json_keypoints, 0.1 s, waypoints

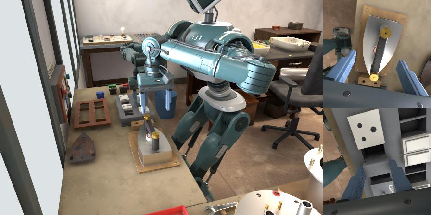R 347 -61 59, 1 0 -100, 99 -11 2, 44. L 399 297 196, 0 0 -100, 99 -11 0, 75. Base. Camera 649 979 560, -33 -83 -45, -93 37 0
{"right": {"points": [345.2, -60.1, 179.0, 315.3, -57.2, 58.6, 378.7, -64.0, 59.5]}, "left": {"points": [398.5, 296.3, 315.7, 445.9, 291.3, 195.8, 351.8, 302.0, 195.6]}, "base": [0.0, 0.0, 0.000]}

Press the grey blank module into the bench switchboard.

{"right": {"points": [345.7, -60.3, 167.8, 319.5, -57.7, 47.5, 374.9, -63.6, 48.2]}, "left": {"points": [400.1, 296.3, 315.2, 446.7, 291.8, 195.0, 352.4, 301.2, 195.5]}, "base": [-0.2, 0.1, 0.000]}
